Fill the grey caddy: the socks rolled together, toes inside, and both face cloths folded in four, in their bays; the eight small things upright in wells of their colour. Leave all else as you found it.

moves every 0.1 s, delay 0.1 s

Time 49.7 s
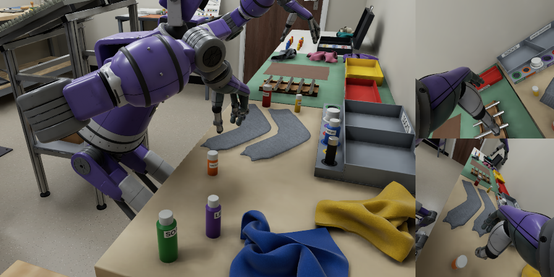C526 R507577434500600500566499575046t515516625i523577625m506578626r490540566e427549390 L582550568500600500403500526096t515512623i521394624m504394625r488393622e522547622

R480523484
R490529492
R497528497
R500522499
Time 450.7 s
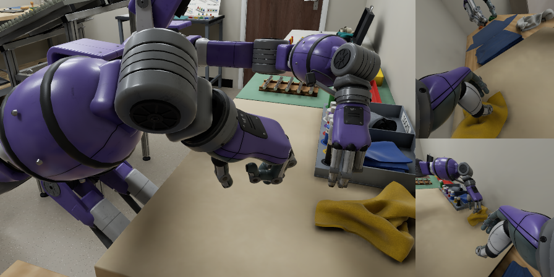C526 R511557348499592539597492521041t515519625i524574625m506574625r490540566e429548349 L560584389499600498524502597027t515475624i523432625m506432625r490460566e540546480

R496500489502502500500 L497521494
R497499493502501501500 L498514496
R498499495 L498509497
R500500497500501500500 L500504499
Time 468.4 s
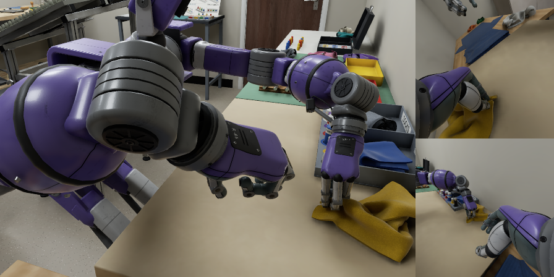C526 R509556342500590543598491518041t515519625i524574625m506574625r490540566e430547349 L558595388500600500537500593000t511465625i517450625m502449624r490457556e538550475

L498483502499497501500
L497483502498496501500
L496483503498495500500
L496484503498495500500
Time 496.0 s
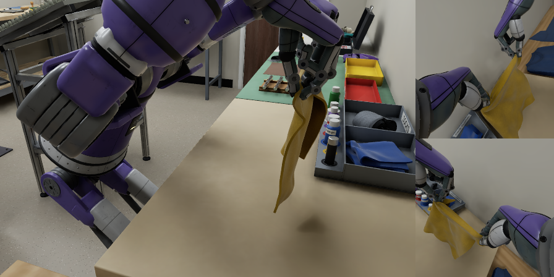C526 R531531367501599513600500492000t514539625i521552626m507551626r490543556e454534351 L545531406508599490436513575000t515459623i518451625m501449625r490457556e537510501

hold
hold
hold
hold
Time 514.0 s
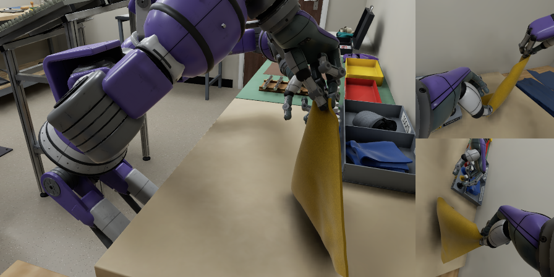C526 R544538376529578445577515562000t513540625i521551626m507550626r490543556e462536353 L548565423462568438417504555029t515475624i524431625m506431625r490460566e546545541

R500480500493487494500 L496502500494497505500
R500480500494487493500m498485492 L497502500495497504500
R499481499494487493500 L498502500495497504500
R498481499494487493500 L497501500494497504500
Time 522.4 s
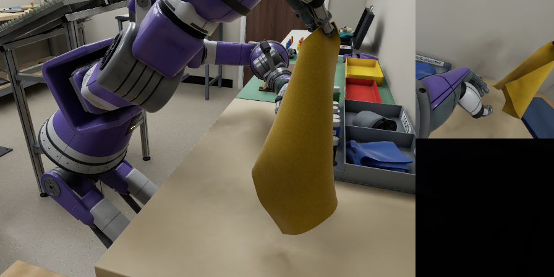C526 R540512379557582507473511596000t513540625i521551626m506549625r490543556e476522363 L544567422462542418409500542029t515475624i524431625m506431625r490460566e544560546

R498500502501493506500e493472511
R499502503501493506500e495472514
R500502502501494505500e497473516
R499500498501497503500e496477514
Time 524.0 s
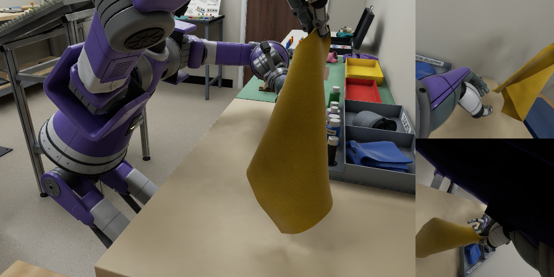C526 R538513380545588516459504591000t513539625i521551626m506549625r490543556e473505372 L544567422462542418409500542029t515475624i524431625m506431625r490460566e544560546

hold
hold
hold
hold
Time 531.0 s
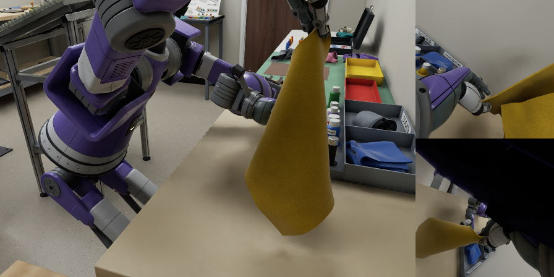C526 R538513380545588516459504591000t513539625i521551626m506549625r490543556e473505372 L546569399521531407403500477014t515468624i524438625m506440625r490460566e543579500

Lt500496500i500504500m500505500
Lt500496500i500504500m500505500
Lt500496500i500504500m500505500
Lt500496500i500504500m500506500
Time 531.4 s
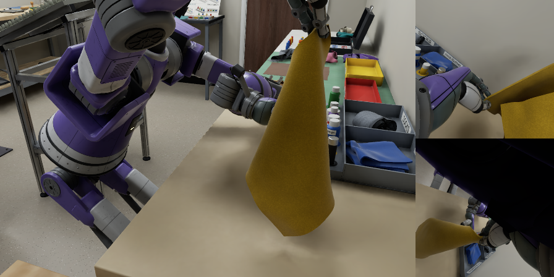C526 R538513380545588516459504591000t513539625i521551626m506549625r490543556e473505372 L546569400521531407403500477003t515463624i524444625m506446626r490460566e543579500

Lt500495500i500505500m500506500
Lt500494500i499505500m500506499
Lt500495499i499506499
Lt500497499i499506499m499504498
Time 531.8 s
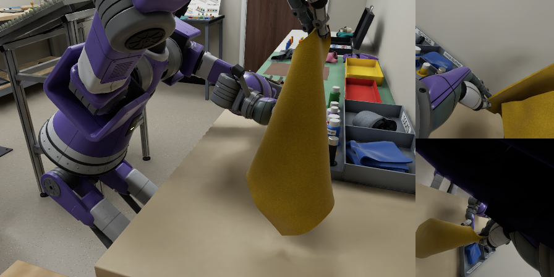C526 R538513380545588516459504591000t513539625i521551626m506549625r490543556e473505372 L546569400521531407403500477001t515464626i524447626m507448627r490460566e543579500

Lt500490497i499504499m499507497
Lt502478493i498507497m498512494r500500498
Lt503468487i496512494m498516491r500500497
Lt504465484i496512494m498518489r500500497
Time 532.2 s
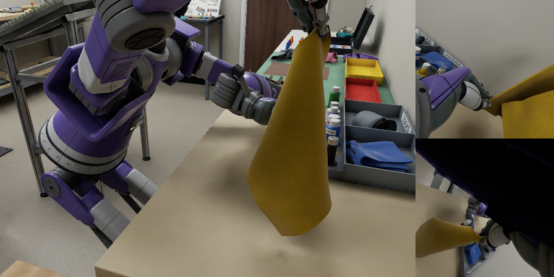C526 R538513380545588516459504591000t513539625i521551626m506549625r490543556e473505372 L546569399521531407403500477000t515463626i523452625m505449627r490460564e543579500

Lr500500497
Lt504467485r500500497
Lr500500497
Lr500500497
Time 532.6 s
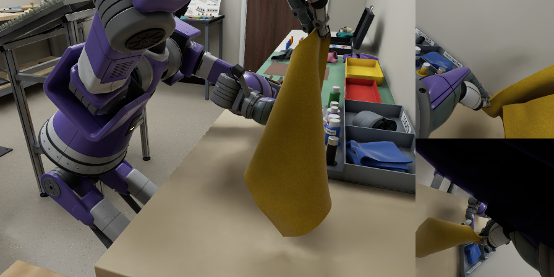C526 R538513380545588516459504591000t513539625i521551626m506549625r490543556e473505372 L546568399521531407403500477000t514462625i518451625m507449627r490460561e543579500

Lr500499497
hold
Lr500499498
Lr500499498
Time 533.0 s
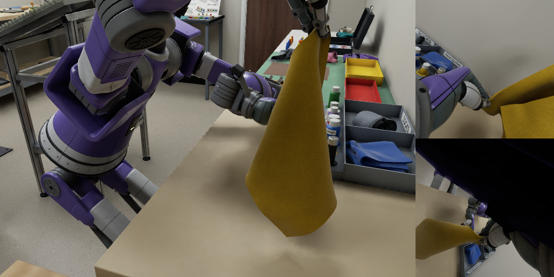C526 R538513380545588516459504591000t513539625i521551626m506549625r490543556e473505372 L546568399521531407403500477000t514462625i518451625m507449627r490459558e543579500

hold
Lr500499499
hold
hold
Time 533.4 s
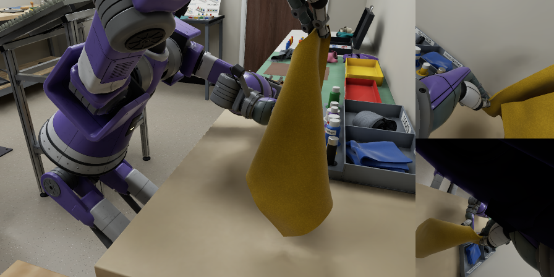C526 R538513380545588516459504591000t513539625i521551626m506549625r490543556e473505372 L546569399521531407403500477000t514462625i518451625m507449627r490457556e543579500

hold
hold
hold
hold
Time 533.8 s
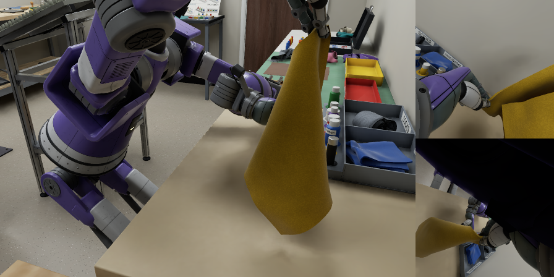C526 R538513380545588516459504591000t513539625i521551626m506549625r490543556e473505372 L546569399521531407403500477000t514462625i518451625m507449627r490457556e543579500

hold
hold
hold
hold
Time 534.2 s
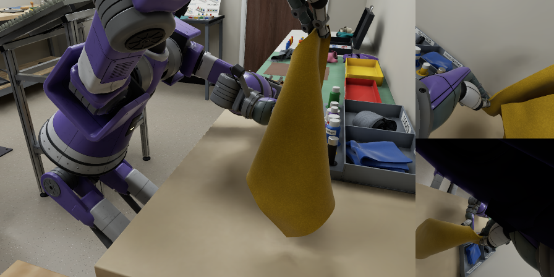C526 R538513380545588516459504591000t513539625i521551626m506549625r490543556e473505372 L546569399521531407403500477000t514462625i518451625m507449627r490457556e543579500

hold
hold
hold
hold
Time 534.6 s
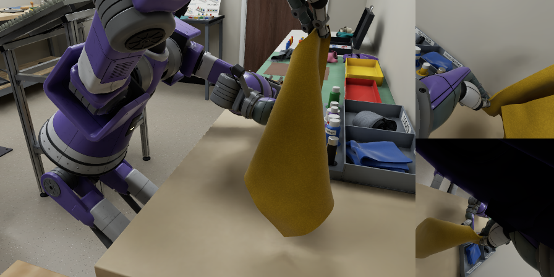C526 R538513380545588516459504591000t513539625i521551626m506549625r490543556e473505372 L546569399521531407403500477000t514462625i518451625m507449627r490457556e543579500

hold
hold
hold
hold
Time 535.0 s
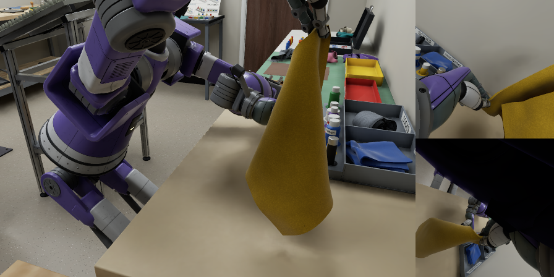C526 R538513380545588516459504591000t513539625i521551626m506549625r490543556e473505372 L546569399521531407403500477000t514462625i518451625m507449627r490457556e543579500

hold
hold
hold
hold
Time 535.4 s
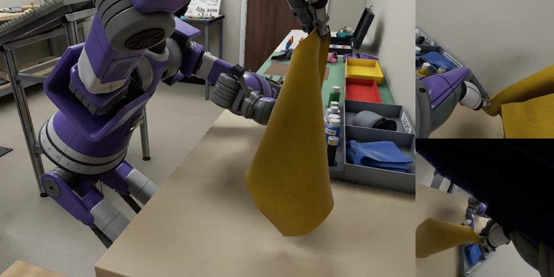C526 R538513380545588516459504591000t513539625i521551626m506549625r490543556e473505372 L546569399521531407403500477000t514462625i518451625m507449627r490457556e543579500

hold
hold
hold
hold
hold
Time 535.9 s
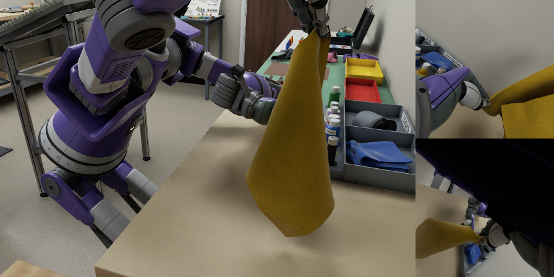C526 R538513380545588516459504591000t513539625i521551626m506549625r490543556e473505372 L546569399521531407403500477000t514462625i518451625m507449627r490457556e543579500

hold
hold
hold
hold
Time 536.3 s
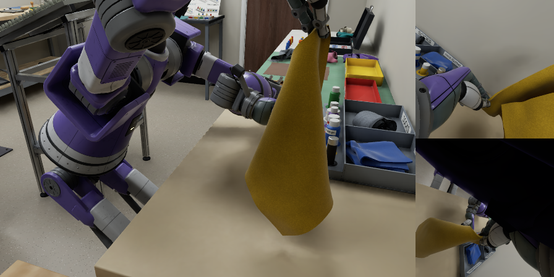C526 R538513380545588516459504591000t513539625i521551626m506549625r490543556e473505372 L546569399521531407403500477000t514462625i518451625m507449627r490457556e543579500

hold
hold
hold
hold
hold
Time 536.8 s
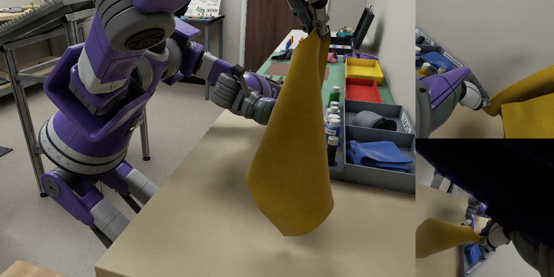C526 R538513380545588516459504591000t513539625i521551626m506549625r490543556e473505372 L546569399521531407403500477000t514462625i518451625m507449627r490457556e543579500

hold
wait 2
R500500498501500500500 L501499501502500500500
R500500497501501499500 L502497502503501500500
R499500495501501497500 L503494503505503501500
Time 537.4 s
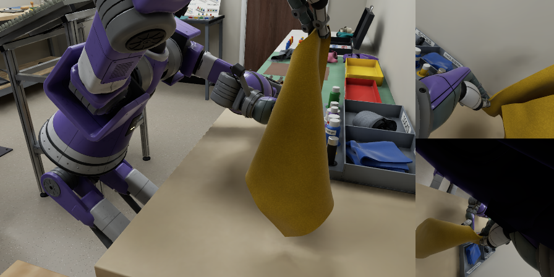C526 R538513379545588517459504591000t513539625i521551626m506549625r490543556e473505372 L546568400521533408403500478000t514462625i518451625m507449627r490457556e543579500

R498500493502501496500 L504491505507505501500
R498501491502502496500 L505489506509506501500
R499502490502502496500 L506488506510506501500
R499502490503502496500e494509490 L506487506510506501500
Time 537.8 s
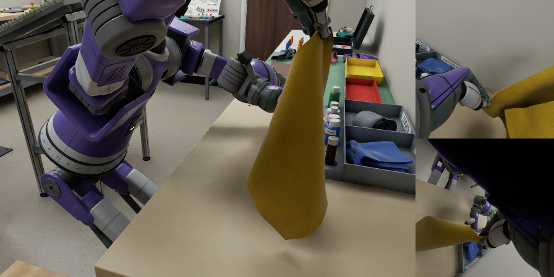C526 R538513376550585518461504592000t513539625i521551626m506549625r490543556e470507369 L548565402514543411401501485000t514462625i518451625m507449627r490457556e545574503

R499502490503503495500e493511488 L506487506511506501500
R499502490503503495500e492510490 L505488506511506501500
R498502490503502495500e493509491 L505488506510506501500
R499503489502502495500e493509491 L506487505510507501500
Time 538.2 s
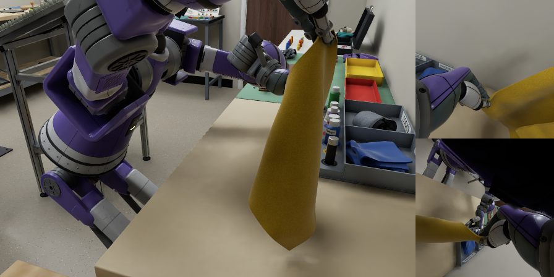C526 R538514371558579520466502594000t513539625i521551626m506549625r490543556e466512364 L550559405504558419400501495000t514462625i518451625m507449627r490457556e548564506

R499504489502502495500e492509491 L505487503511507501500
R499504490503502495500e492510491 L505487503511506500500
R499504489503503495500e492511491 L505487502510506500500
R499505489502503495500e492512491 L506487502510507499500
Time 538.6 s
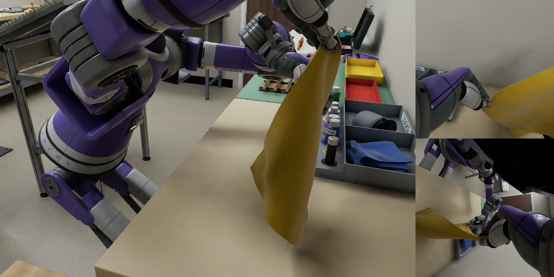C526 R537515367564574520469501595000t513539625i521551626m506549625r490543556e464515361 L552555407497569428400500504000t514461625i518451625m507449627r490457556e549557507

R499505490502503495500 L505488501510507498500
R500505490502503494500 L505488500511506498500
R500505489502503494500 L505488499511506498500
R500507489502503494500 L504488498510506497500
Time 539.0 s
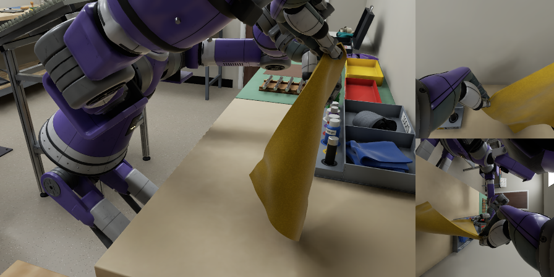C526 R538517362571568519473501596000t513539625i521551626m506548625r490543556e459520357 L554550407492580441401501514000t514461625i518451625m507449627r490457556e549549505

R500508490502503494500e490515492 L505488498509506496500
R500508491502503494500e492516492 L505489498509506495500e497480494
R501510491502503495500e492515493 L505489498510506495500
R502510491502503495500e492513494 L505489497509505494500
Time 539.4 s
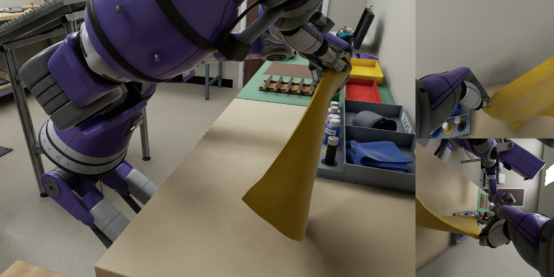C526 R538521358577561517478500598000t513539625i521551626m506548625r490543556e455526354 L556545407493589454403504524000t514461625i518451625m507449627r490457556e548540502

R502511491501503494500e491514494 L505490497509505494500
R503512492501503494500e490516495 L505491496509505493500
R503512493501504495500e491516495 L505491496508505492500
R504513494501503495500 L505491497508504492500
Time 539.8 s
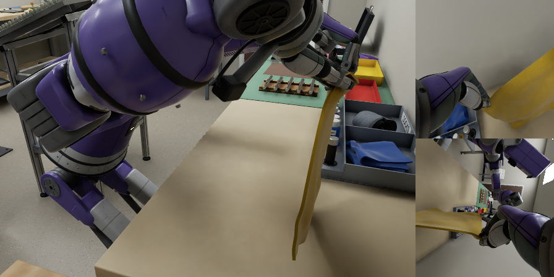C526 R540525354583554515483500599000t513539625i521551626m506548625r490543556e451532351 L559541406499594467406510533000t514461625i518451625m507449627r490457556e546533498

R504514494501503494500 L505492497508504492500
R504515494501503494500 L505492496508504492500
R504514494501503495500 L505492495508504492500
R504512495501503496500 L504493497507503493500
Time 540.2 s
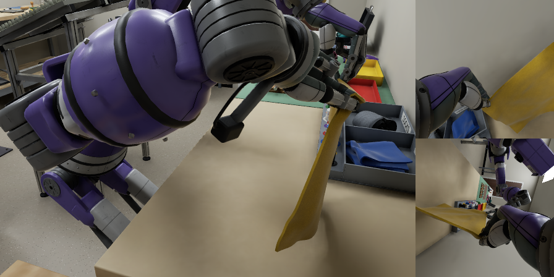C526 R541531351588547511488500599000t514539625i521551626m506548625r490543556e447538350 L561537405508597479410516540000t514461625i518451625m507449627r490457556e543528494

R503510497500502496500 L503495498505503494500
R502507498 L503497498503502496500
R502505498500501499500 L502498499502501497500
hold
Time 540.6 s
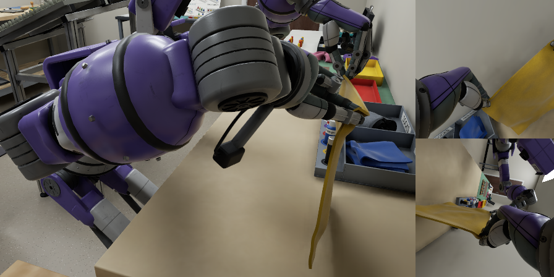C526 R543535350590543509490500600000t514539625i521551626m506548625r490543556e444541349 L563535404515598485413520545000t514461625i518451625m507449627r490457556e541525491

hold
hold
hold
hold
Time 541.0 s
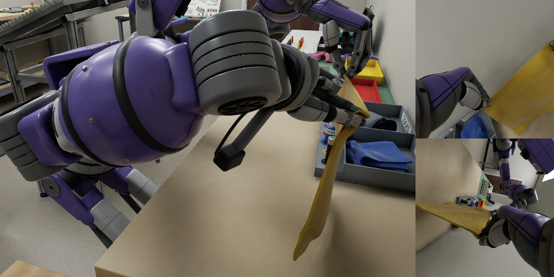C526 R543535350590543508491500600000t514539625i521551626m506548625r490543556e444541349 L563535404516598486413521545000t514461625i518451625m507449627r490457556e541524491

hold
hold
hold
hold
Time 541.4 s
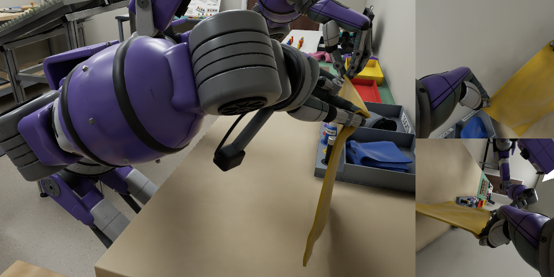C526 R543535350590543508491500600000t514539625i521551626m506548625r490543556e444541349 L563535404516598486413521545000t514461625i518451625m507449627r490457556e541524491

hold
hold
hold
hold
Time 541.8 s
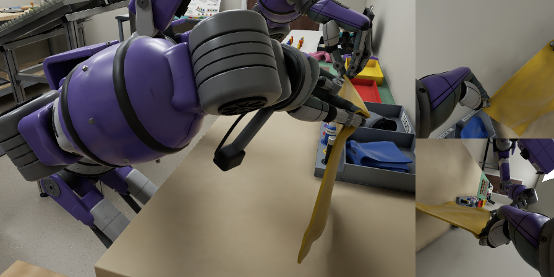C526 R543535350590543508491500600000t514539625i521551626m506548625r490543556e444541349 L563535404516598486413521545000t514461625i518451625m507449627r490457556e541524491

hold
hold
hold
hold
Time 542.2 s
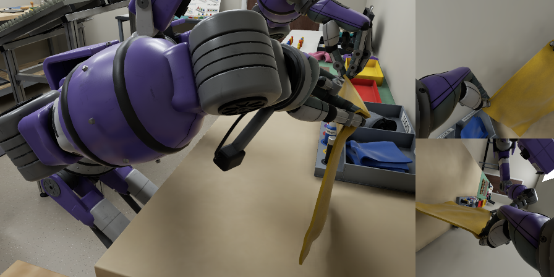C526 R543535350590543508491500600000t514539625i521551626m506548625r490543556e444541349 L563535404516598486413521545000t514461625i518451625m507449627r490457556e541524491

hold
hold
hold
hold
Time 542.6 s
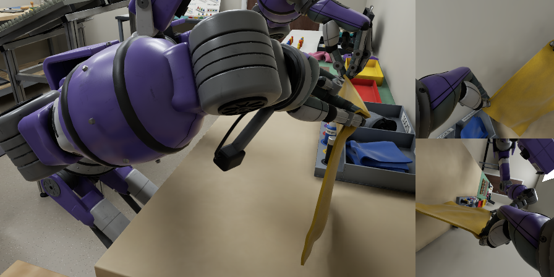C526 R543535350590543508491500600000t514539625i521551626m506548625r490543556e444541349 L563535404516598486413521545000t514461625i518451625m507449627r490457556e541524491

hold
hold
hold
hold
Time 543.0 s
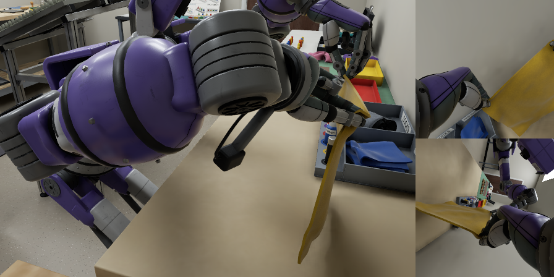C526 R543535350590543508491500600000t514539625i521551626m506548625r490543556e444541349 L563535404516598486413521545000t514461625i518451625m507449627r490457556e541524491

hold
hold
hold
hold
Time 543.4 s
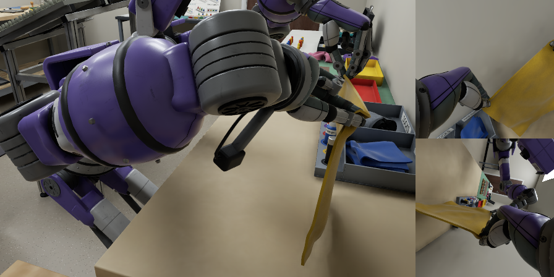C526 R543535350590543508491500600000t514539625i521551626m506548625r490543556e444541349 L563535404516598486413521545000t514461625i518451625m507449627r490457556e541524491

hold
hold
hold
hold
hold
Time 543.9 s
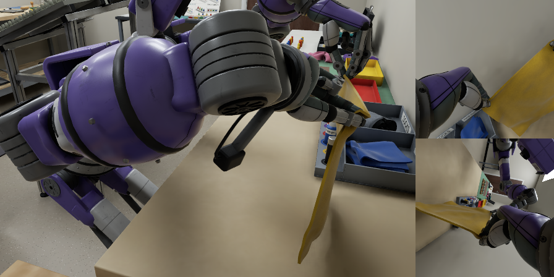C526 R543535350590543508491500600000t514539625i521551626m506548625r490543556e444541349 L563535404516598486413521545000t514461625i518451625m507449627r490457556e541524491

hold
hold
R502500499 L503499499
R506499498 L507499498
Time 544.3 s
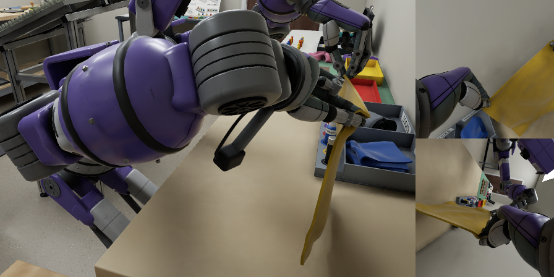C526 R543535350590543508491500600000t514539625i521551626m506548625r490543556e444541349 L563535404516598486413521545000t514461625i518451625m507449627r490457556e541524491

R511498496 L510498496500501499500
R514498495 L514498495500501498500
R517498494500501500500 L518498494500500498500
R520497493 L520497493500500498500
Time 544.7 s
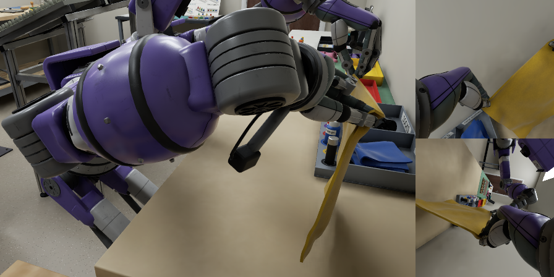C526 R547535348590543508491500600000t514540625i521551626m506548625r490543556e449540350 L567534402517597486414522546000t514461625i518451625m507449627r490457556e540524490

R521498493500501499500 L520498493499500498500
R520499493 L520499493499500497500
R520502493500502500500 L520501493499500497500
R518505494 L518505493499500497500
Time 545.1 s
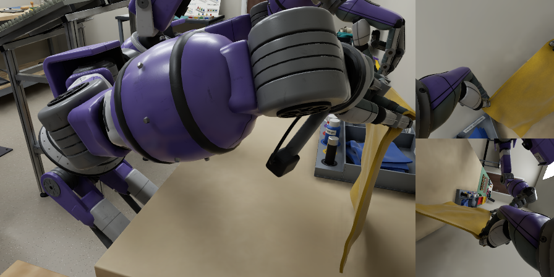C526 R556534345590542508492500600000t514540625i521551626m506548625r490543556e460538352 L576534399520597485414525545000t514461625i518451625m507449627r490457556e539525486

R509511497499503500500 L509512497499500496500e504507503
R499517500 L498517501498500496500e508508511
R490518502500502500500 L490517504
R486516504500502500500 L487516505
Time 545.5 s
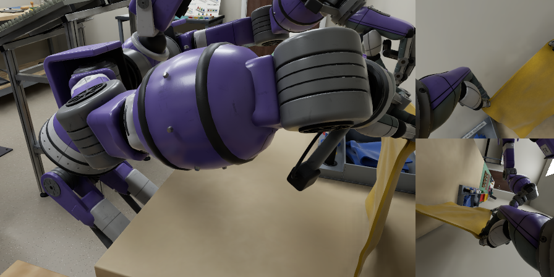C526 R560540344590542504495500600000t514540625i521551626m506548625r490543556e460542352 L580539398525595483416530545000t514461625i518451625m507449627r490457556e541528488

R484513506500501499500 L485514506
R482513506 L483514507501500501500
R481512506 L483512506501500502500
R481511506 L483512507502500502500
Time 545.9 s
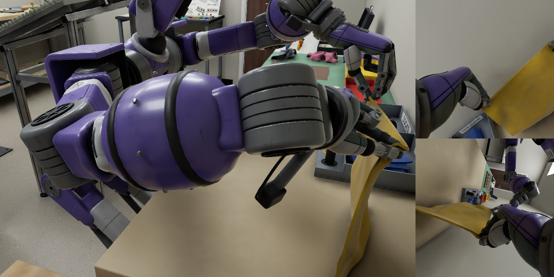C526 R553546346591542503497500600000t514540625i521552626m506548626r490543556e449546349 L573545400525595483416530545000t514462625i518451625m507449627r490457556e544532492

R482511506 L483511507502500503500
R481512507500499501500e478501498 L482512507502500503500
R482512506500499502500 L483512506502500502500
R482512506500500502500 L484513506501500502500
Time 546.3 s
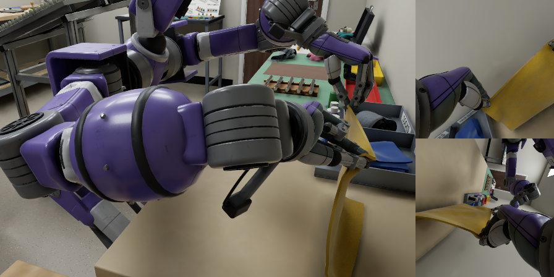C526 R545551349590543503496500600000t514540625i521552626m506548626r490543556e439547348 L565550403522596485415526545000t514461625i518451625m507449627r490457556e545533494

R483514506500500502500 L484515506501500503500
R484514506500500502500 L485514506
R484514505500500502500 L485514506502500502500
R484515505500500502500 L485514506502500503500
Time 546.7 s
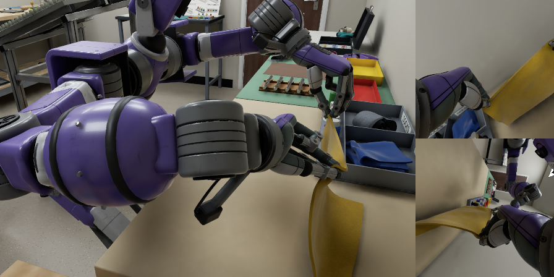C526 R538557352589545503497500600000t514540625i521552626m506548626r490543556e430549349 L558557406519597486414523545000t514461625i518451625m507449627r490457556e546537495

R484515505500500502500 L485515505502500503500e501504501
R484516505500501502500 L486516505e501505501
R485516505500501502500 L486516505501500502500e501505501
R485515505501501502500 L486516506502500503500
